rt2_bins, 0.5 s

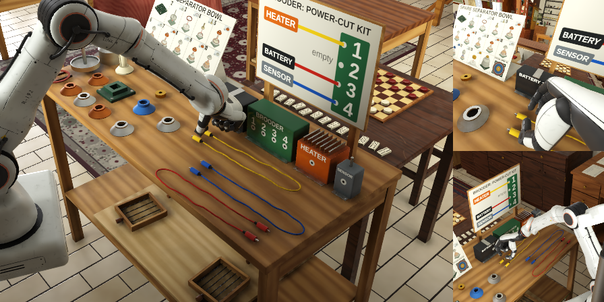R 653 276 36, -19 36 -91, 87 49 1, 10, tips 24 44 155, 25 90 157, 9 61 105, -14 57 94, -30 55 85. Base. Camera 235 -1037 951, 27 76 -59, 94 -34 0

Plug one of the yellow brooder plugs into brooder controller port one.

0 138 144 106 128 129 124 235 128 128 128 128 128 128 128 128 128 128 128 128 128 128 128 128 128 128
